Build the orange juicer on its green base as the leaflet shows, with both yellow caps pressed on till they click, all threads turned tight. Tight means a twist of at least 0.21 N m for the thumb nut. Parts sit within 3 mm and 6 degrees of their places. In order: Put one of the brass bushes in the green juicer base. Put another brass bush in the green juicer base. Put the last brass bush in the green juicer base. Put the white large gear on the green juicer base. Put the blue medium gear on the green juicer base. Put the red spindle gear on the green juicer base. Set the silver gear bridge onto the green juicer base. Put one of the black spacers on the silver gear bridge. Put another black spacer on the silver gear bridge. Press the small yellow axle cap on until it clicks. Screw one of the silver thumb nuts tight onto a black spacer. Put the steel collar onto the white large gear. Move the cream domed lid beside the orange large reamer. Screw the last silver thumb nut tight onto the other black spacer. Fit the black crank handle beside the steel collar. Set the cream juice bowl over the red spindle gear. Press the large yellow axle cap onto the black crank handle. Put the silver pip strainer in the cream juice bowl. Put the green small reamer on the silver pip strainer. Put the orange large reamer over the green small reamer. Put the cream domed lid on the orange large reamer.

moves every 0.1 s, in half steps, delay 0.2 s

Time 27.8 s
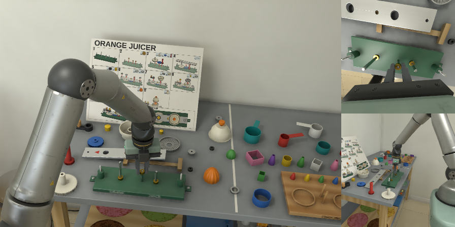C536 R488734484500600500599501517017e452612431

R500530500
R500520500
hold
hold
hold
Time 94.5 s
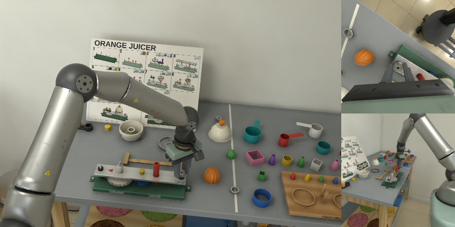C536 R522731481500600500410500457027e449627452

R500504500500606500500
R500504500500564500500
R500504500499522498500
hold
R500504500500502500500
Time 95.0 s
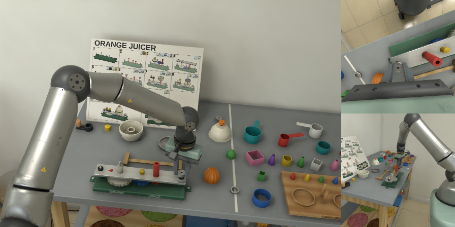C536 R522731481500600500407500536027e444632458

hold
R500504500500500500510
R500504500500500500507
hold
hold
R500500500500492500500
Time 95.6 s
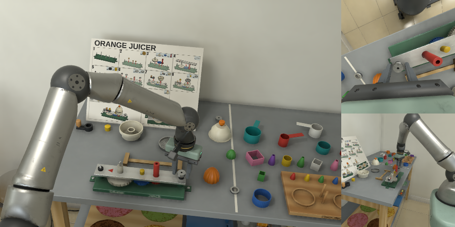C536 R522731481500600500407500537034e444632459

R500498500500452500500e505492491
R502496499500410500500
R502498499500392500500
R500500500500388500500
R498498501500388500500
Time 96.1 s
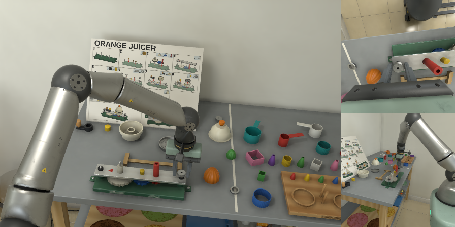C536 R522731481500600500400500502034e445630457

R500498500500390500500
R500500500500388500500
R500500500500388500500
R500500500500388500500
R500500500500390500500
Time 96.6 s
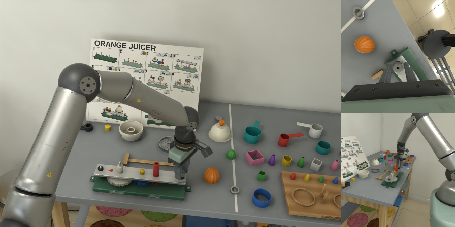C536 R522731481500600500451500413034e452624448

R500500500500390500500
R500500500500390500500
R500500500500388500500
R500500500500388500500
R500500500500390500500
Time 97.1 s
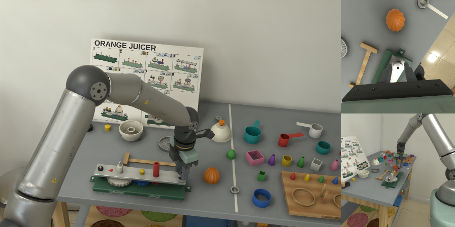C536 R522731481500600500553500415034e459621440

R500500500499390498500
R500500500499388498500
R499500498498388501500
R500500500498390501500
R500500500500390500500e518500481
